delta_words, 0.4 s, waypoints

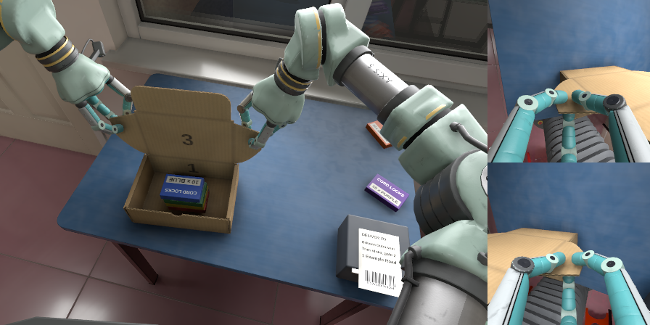R 32 455 394, -34 94 4, 75 30 -59, 10, tips 0 -14 145, 11 7 145, -11 6 145. L -244 454 426, 34 94 -3, 86 -29 41, 9, tips 0 13 145, 9 -5 144, -11 -6 144. Base. Camera 620, 2 81 58, 100 -2 0

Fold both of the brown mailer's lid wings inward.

R near 7 cw 19 open 7t500497502i504502502m495503502 L left 2 near 8 ccw 19 open 10t500505503i507495504m495498503 B500500500
